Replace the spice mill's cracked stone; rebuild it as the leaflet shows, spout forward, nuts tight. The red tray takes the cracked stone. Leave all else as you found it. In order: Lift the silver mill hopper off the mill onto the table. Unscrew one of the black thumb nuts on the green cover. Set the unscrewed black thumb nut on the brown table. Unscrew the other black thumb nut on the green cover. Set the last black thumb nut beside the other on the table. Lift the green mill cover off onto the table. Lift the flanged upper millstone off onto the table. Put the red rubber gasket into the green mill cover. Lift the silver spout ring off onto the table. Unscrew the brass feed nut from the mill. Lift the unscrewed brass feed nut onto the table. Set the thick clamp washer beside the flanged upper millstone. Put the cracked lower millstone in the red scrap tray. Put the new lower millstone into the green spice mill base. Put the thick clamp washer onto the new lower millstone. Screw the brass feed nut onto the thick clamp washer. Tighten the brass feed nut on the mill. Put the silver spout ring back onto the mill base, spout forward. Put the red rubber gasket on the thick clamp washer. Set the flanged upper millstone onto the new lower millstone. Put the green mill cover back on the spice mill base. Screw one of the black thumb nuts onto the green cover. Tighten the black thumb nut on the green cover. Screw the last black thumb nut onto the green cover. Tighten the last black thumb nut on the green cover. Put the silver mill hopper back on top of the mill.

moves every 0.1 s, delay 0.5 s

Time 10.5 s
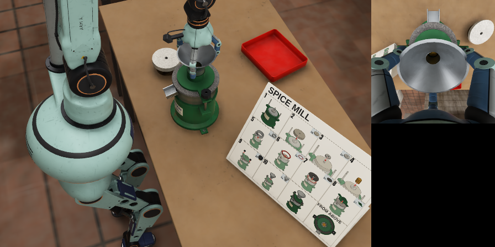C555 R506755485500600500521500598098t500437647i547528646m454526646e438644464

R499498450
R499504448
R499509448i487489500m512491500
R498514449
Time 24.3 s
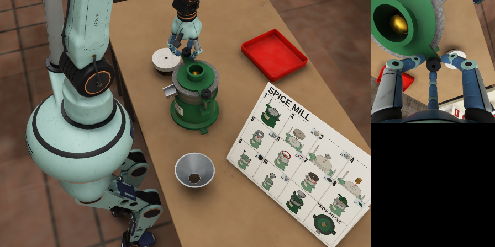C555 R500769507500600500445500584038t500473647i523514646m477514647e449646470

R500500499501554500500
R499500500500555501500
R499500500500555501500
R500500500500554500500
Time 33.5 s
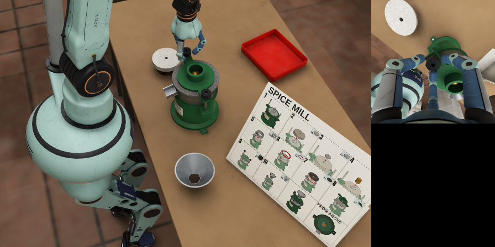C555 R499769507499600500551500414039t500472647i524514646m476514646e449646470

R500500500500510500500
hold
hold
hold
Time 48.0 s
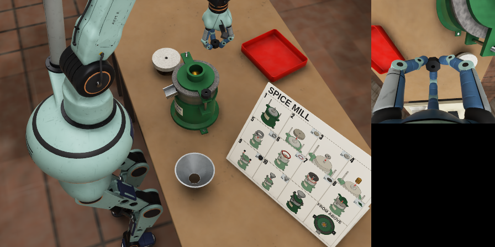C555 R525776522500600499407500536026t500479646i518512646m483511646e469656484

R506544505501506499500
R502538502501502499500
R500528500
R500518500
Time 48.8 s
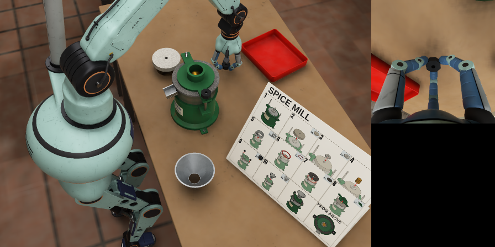C555 R537811529500600500424500565025t500480646i518512646m483511646e492679498

Rt501509496i490493495m508495496
Rt501510495i488492494m510494495
R500500500t501511495i487492494m511493495
Rt501511495
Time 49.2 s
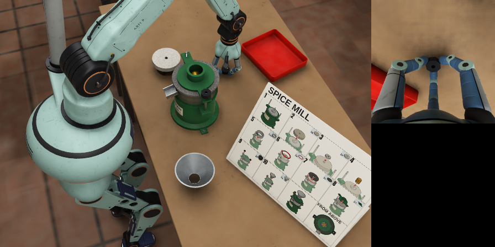C555 R537816529500600500424500564026t500480646i518512646m483511646e495683500

Rt501511495
Rt501511495m511493494
Rt501510496i489493495m510494495
Rt500504498i495497498m504497498
Rt500499500i501500500m499500500
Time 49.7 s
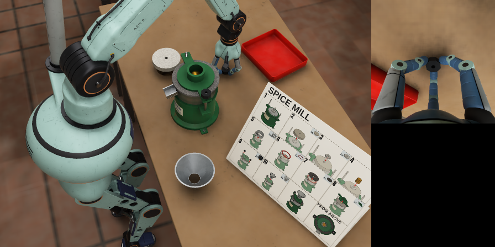C555 R537816529500600500424500564025t500480646i518512646m483511646e495683500

Rt500497500i502501500m498501500
Rt500496500i504502500m496502500
Rt500494500i505502500m494503500
hold
Ri502500500m497501500
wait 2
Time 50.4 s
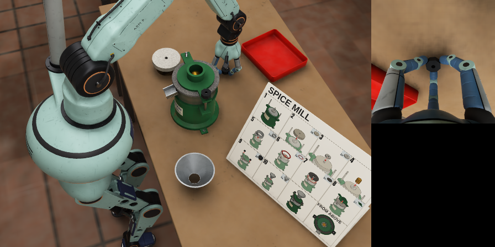C555 R537816529500600500423500564029t500478646i520513647m482512646e495683500

R500491500t500497500i502501500m497501500
R500481500
R499473500500501500500
R499467498i501501500
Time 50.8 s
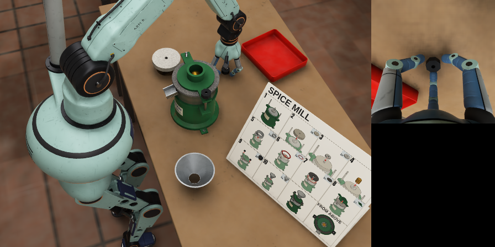C555 R537816529500600500423500564040t500472646i524514647m476515646e495683500

R498457495500503500500
R497450491500505500500
R495450486500508501500
R494452481500511501500
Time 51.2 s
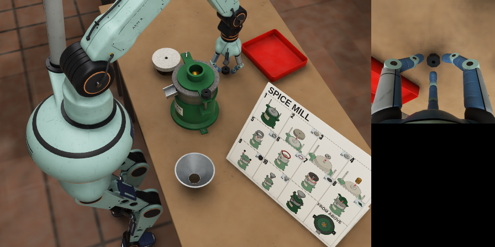C555 R537810529500600500424500565044t500469646i526515647m474515646e493680499

R493454476499513501500
R491459471499515501500
R490463468500518500500
R489468467500519500500
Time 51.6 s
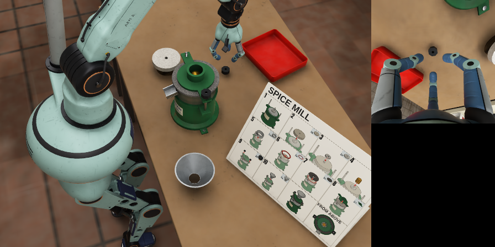C555 R535791526501600501428500569046t500469646i526515647m473515646e485669493

R489474467499518501500
R489478467499518501500
R489482467499518501500
R489484467499518501500
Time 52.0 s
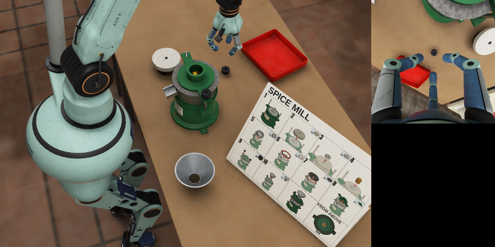C555 R532771515501600501444500583046t500469646i526516647m473515646e473657483

R489487468499519501500
R489489468500518500500
R489491467500518500500
R489493468499518501500
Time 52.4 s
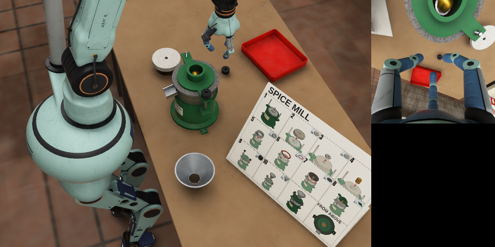C555 R527760500501600501469500595046t500469646i526516647m473515646e461650473

R490496468499518501500
R490498468499518500500
R489501468499518500500
R489505470499517500500
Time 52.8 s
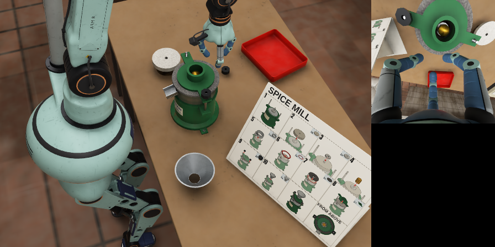C555 R521755486501600501496499600046t500469646i526516647m473515646e451646467

R493509478499512500500
R496511487499507501500
R498507495
R500502499
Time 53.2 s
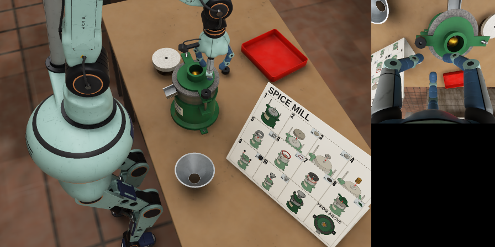C555 R516753472500600501524499597046t500469646i526516647m473515646e443645465

R500500500500500499500
hold
R500500500500500500500
hold
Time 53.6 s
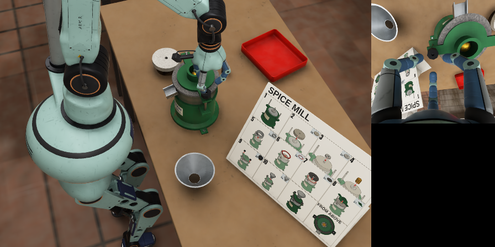C555 R513757464500600500539500592046t500469646i526516647m473515646e442644465

hold
R499507500
R499515500
R499522500
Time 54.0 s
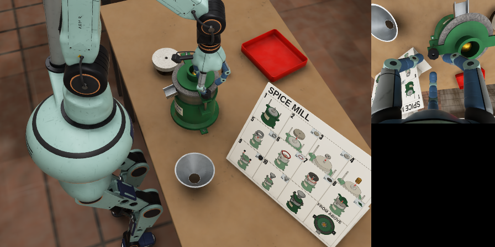C555 R513757463500600500540500592046t500469646i526516647m473515646e442644465

R499524500
R500520500
R500514500
hold
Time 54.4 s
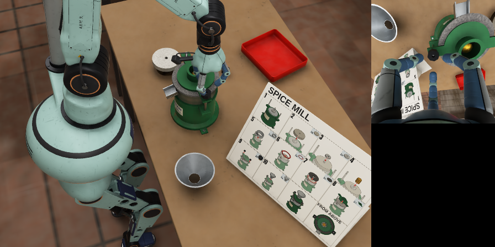C555 R513759463500600500540500592046t500469646i526516647m473515646e443644465

R500501500
hold
hold
Rt500511500i490494500m509495500
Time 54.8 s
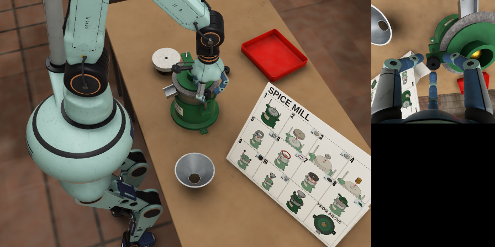C555 R513768463500600500539500592046t500469646i526516647m473515646e450646465

hold
Rt500511500i491494500m510494500
Rt500505498i492495496m507496497
Rt500514493i481489489m517490490
Rt500523487i471483479m528484481
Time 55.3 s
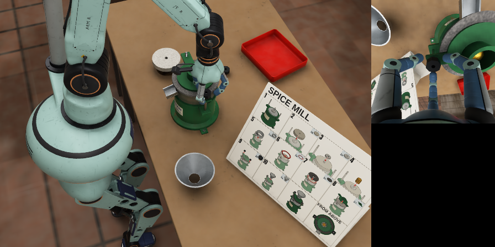C555 R513769463500600500539500592046t500469646i526516647m473515646e451646465

Rt500524486i470483478m529484480
hold
hold
hold
